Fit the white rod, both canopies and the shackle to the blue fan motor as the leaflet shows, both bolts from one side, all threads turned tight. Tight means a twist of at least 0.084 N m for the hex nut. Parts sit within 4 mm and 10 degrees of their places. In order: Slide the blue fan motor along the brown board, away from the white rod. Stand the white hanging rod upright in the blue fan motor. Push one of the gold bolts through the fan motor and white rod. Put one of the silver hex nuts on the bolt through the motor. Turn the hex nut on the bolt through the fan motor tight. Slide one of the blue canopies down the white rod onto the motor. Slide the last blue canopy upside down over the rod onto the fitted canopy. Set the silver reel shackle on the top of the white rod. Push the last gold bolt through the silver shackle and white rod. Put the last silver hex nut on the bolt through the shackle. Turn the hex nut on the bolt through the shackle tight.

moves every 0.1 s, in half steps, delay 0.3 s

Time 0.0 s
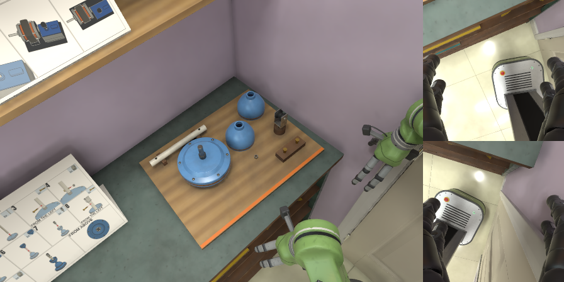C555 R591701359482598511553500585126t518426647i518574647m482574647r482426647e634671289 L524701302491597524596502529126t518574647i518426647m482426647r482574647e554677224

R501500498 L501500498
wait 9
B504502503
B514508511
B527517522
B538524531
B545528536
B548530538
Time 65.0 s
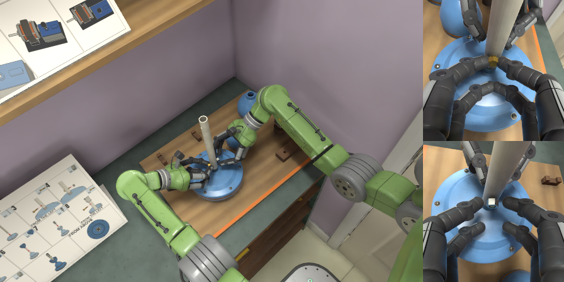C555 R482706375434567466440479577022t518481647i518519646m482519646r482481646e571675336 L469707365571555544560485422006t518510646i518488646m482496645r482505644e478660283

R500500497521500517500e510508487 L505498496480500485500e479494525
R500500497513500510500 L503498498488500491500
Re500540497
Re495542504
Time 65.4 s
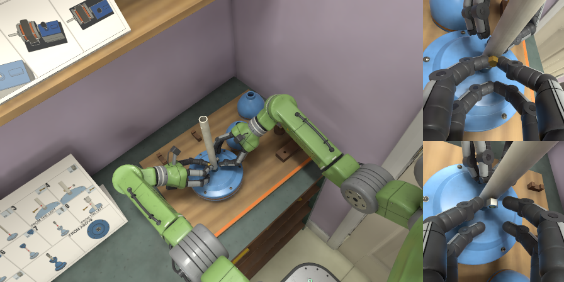C555 R481706376424561478445457571022t518481647i518519646m482519646r482481646e576678329 L470707364578552534557462427006t518510646i518488646m482496645r482505644e474658289

Re497536505
hold
hold
Rt500503500i500498500m500498500r500502500
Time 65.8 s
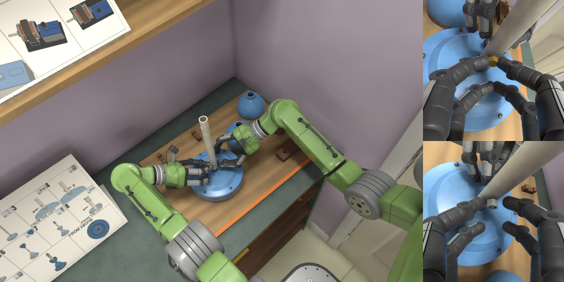C555 R481706376421559482447450568022t518481647i518519646m482519646r482481646e577680327 L470706364580551531555456429006t518510646i518488646m482496645r482505644e472658290

Rt500505500i500496500m500496500r500504500
Rt500505500i500496500
Rt500505500i500496500m500496500r500504500
Rt500505500i500496500m500496500r500504500
Rt500501500i500496500m500496500r500504500
Ri500499500m500496500r500504500
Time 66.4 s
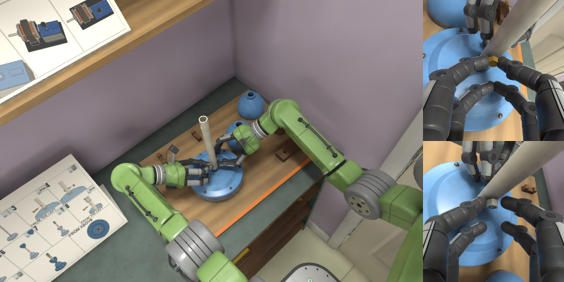C555 R481706376421559482447450569015t518485647i518516646m482517646r482484646e577680327 L470707364580551531555456429006t518510646i518488646m482496645r482505644e472658290

Rt500505498i500495498m500496498r500504498
Rt500512495i500487494m500488495r500512495
Rt500518492i500479490m500482491r500518491
Ri500478490m500484492r500516492
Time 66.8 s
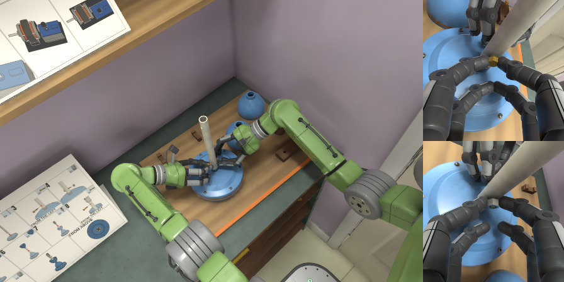C555 R481706376421559482447450569011t518486647i518514647m482512646r482488646e577680327 L470707364580551531555456429006t518510646i518488646m482496645r482505644e472658290

R507498499491500492500t500517492i500478489m500485492r500515492 L503500498508500507500
R507498499478502482500m500486493r500514493 L504500499520500515500e520532480
R506498498462502471500i500477489 L503500500533502525500
R504498499448500460500 L500500500544502534500
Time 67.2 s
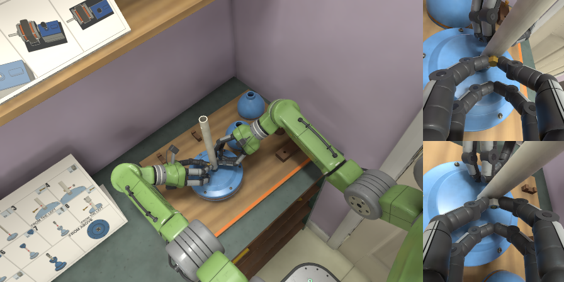C555 R481706376422559482447450569007t518489646i518513646m482506643r482494643e577680327 L470707364580551531555456429006t518510646i518488646m482496645r482505644e472658290

R503496500436500451500 L500500500553500542500
R504496499432500446500 L498498501557500544500
R504498499436500448500e426422594 L498496501556502542500e525532470
R504496499441500455500 L498498501550502537500
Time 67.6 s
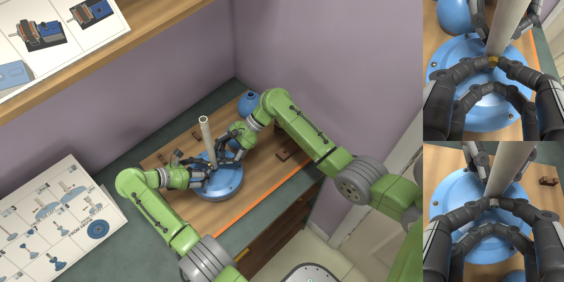C555 R482706375435567465440483578007t518490646i518513646m482505643r482495643e570673336 L469707365571556543560484422006t518510646i518488646m482496645r482505644e479667283

R504496499456500466500 L500500500538498529500
R503496498471500477500 L500500497526498517500
R503496498489500489500e482478522 L500498497515500509500e505532493
R503498498498500497500t500512495i500482493m500489495r500511495
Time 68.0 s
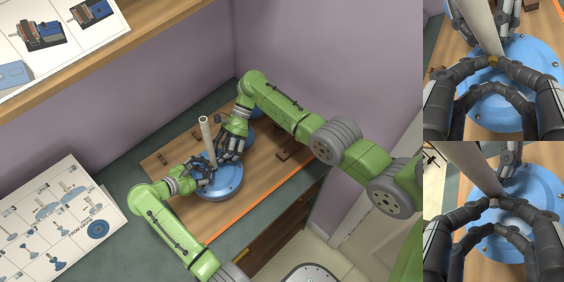C555 R483706374457563436443536574007t518490646i518513646m482505643r482495643e555656356 L468707366556554563557529423006t518510646i518488646m482496645r482505644e490676271

Rt500504499i500494498m500496499r500504499
Rt500499500i500501500m500501500r500499500e502534496 Le495496504
Rm500501500r500499500
Rt500499499i500502499m500502499r500498499 Li501543469
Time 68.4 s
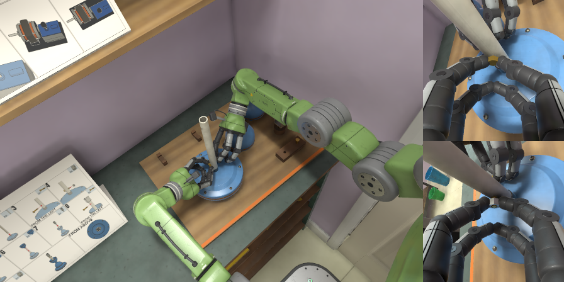C555 R483705374466556424450558565007t519489646i518513646m482506643r482495643e551650362 L468707367549550572553548431007t519510646i518488647m482496645r482505644e493682268

Rt500498500i500502500m500502500r500498500
Rt500496500i500503500m500503500r500497500
Rt500497500
Rt500498500i500501500m500504501r500495501
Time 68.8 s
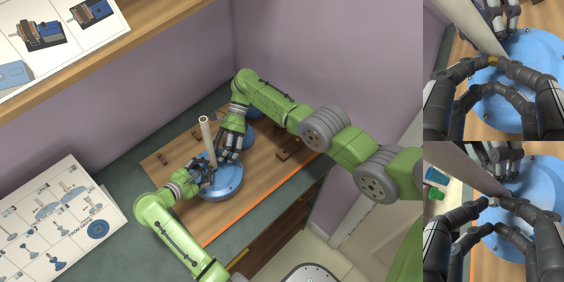C555 R483705374466556425450557565012t519487647i518515646m482508644r482492644e551654361 L468707366549550572553548430006t518510646i518488646m482496645r482505644e493682268

Rt500499500i500499500m500505502r500495502
R500498497501500502500t500497500i500501500m500507502r500493502 L502498499499500498500
R500498497512500509500t500497500i500502500m500507502r500494502e512520486 L503498498491500492500
R503500498524500517500r500495501 L503498498480500485500
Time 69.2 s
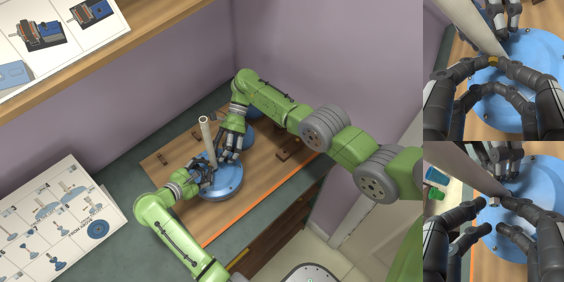C555 R483705374466556424450557565018t519484647i518518647m482510644r482490644e551654361 L468707366549549572553548430006t518510646i518488646m482496645r482505644e493682268

R503500498539500530500 L503500495467500475500
R502500499555500543500 L503500495454500465500
R502498499565500550500 L503498495444500458500
R502498499569498555500 L503498495438500454500
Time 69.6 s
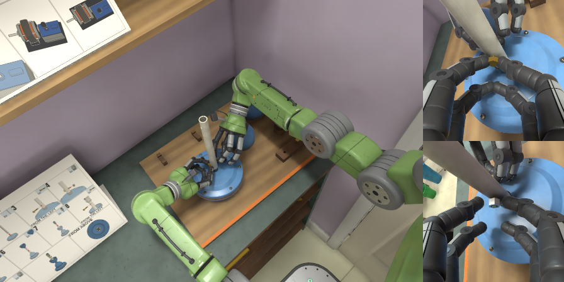C555 R483706374462560430447548570022t519481647i518519647m482518646r482482646e554658357 L468707366552551568556540427006t518510646i518488646m482496645r482505644e491680270

R499498498568498554500 L503498495440500456500
R500500500561500549500t500502500i500498500m500498500r500502500e534538456 L505496496446500461500e444440562
R502498499547500537500t500504498i500494498m500494498r500505498 L505496496459500471500
R503498498531502526500t500502500i500498500m500498500r500502500e524514469 L505498496474500480500e474480531
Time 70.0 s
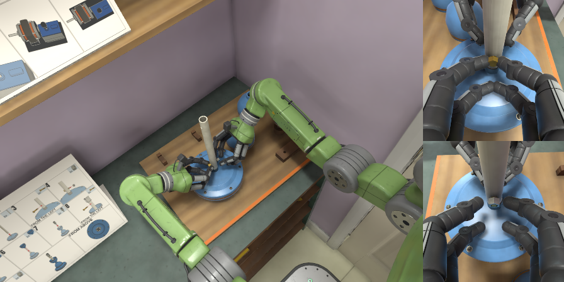C555 R482706375438568460439491579023t519481647i518520647m482519647r482481646e568675339 L469707365569556546561490421006t518510646i518488646m482496645r482505644e481668281

R503500498516502513500t500504500i500496500m500496500r500504500 L505500496487500490500
Rt500503501i500497501m500497501
R503498498501500502500t500504500m500496500r500504500
R502498499t500504500i500496500m500496500r500504500
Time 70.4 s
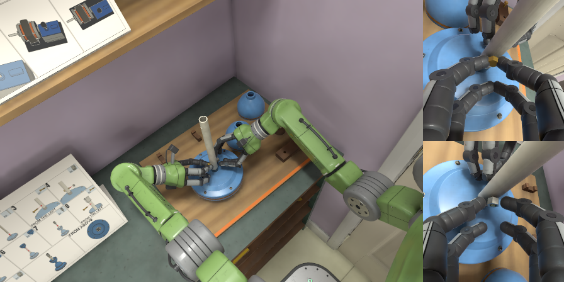C555 R481706376421559483447448567016t519484646i518516646m482515646r482484646e578683326 L470706364582549530554453430007t518510646i518488646m482496645r482505644e471659291

Rt500501500i500498500m500499500r500501500
Rt500506497i500491496m500492497r500507497
Rt500512494i500483492m500484492r500514493
R502498499497500500500t500516492i500478489m500480489r500519490 L505500496501502502500
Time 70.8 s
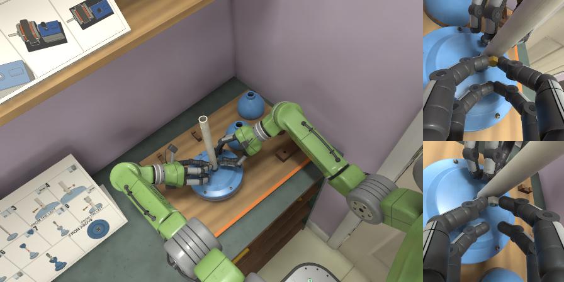C555 R482706376419557485449445566011t519487647i518514647m482512646r482487646e579683325 L470706364582549529553451431006t518510646i518488646m482496645r482505644e471659292

R502498499492500496500m500485492 L505500496507502505500
R502498499486500488500t500515493r500515493 L504502499514500512500
R503498498473500478500 L504502499526500520500
R502498496460500468500 L502500499535500528500
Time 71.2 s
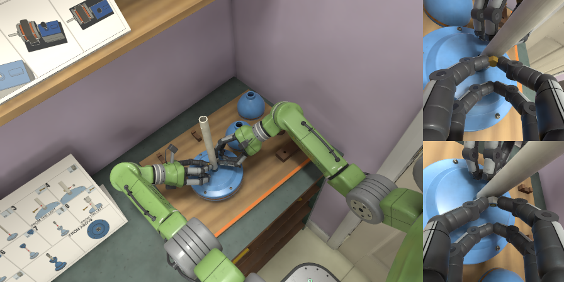C555 R481706376420557485449446567008t519488646i518512646m482505643r482493643e579683325 L470706364582549529553451431006t518510646i518488646m482496645r482505644e471659291

R503498498448500460500 L501500502544502534500
R503498498441500455500 L501500502551502539500
R503498498439500451500 L500500503552500540500
R502498496440500453500 L500498500552500540500
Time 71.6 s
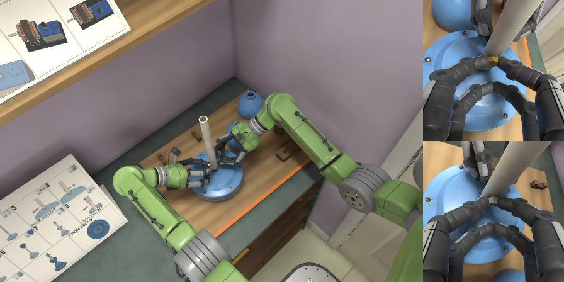C555 R482706375429565473442469575007t518488646i518512646m482505643r482494643e573678332 L470707364575554538559472424006t518510646i518488646m482496645r482505644e477665285

R502498496445500457500 L500498500548500536500
R503498498455500462500 L500498500541500529500
R503498498469500474500 L500498500529500520500
R502498496480500485500 L502500499518500514500
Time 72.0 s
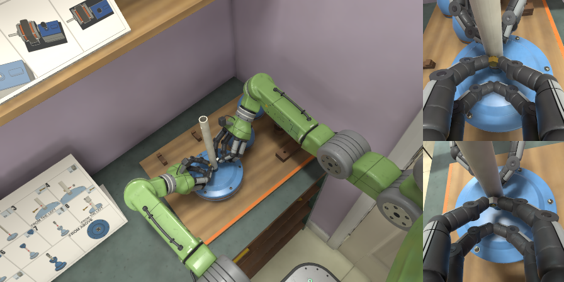C555 R482706374452566442441525577007t518489646i518512646m482505643r482494643e560662350 L469707366559556559559520422006t518510646i518488646m482496645r482505644e487677274

R502498496491500492500 L502498499511500507500
Rt500511495i500483493m500489495r500511495 L502498499
R502498496t500504499i500494498m500496499r500504499 L502498499500500500500
Rt500499500i500501500m500501500r500499500e502546496
